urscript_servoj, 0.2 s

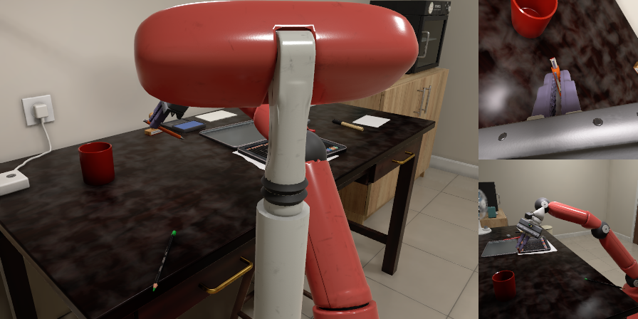R joints -13 32 39 43 -5 73 -72, 583 397 153, 27 57 -77, 85 24 47, 8. Torso joints 186. Camera -387 211 435, 93 -3 -37, -3 -100 1
servoj([-0.2329, 0.5589, 0.6760, 0.7496, -0.0858, 1.2824, -1.2588])
rq_move(236)
set_torso([0.186])

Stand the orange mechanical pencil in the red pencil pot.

servoj([-0.2038, 0.5714, 0.7367, 0.7396, 0.0117, 1.2216, -1.2516])
rq_move(255)
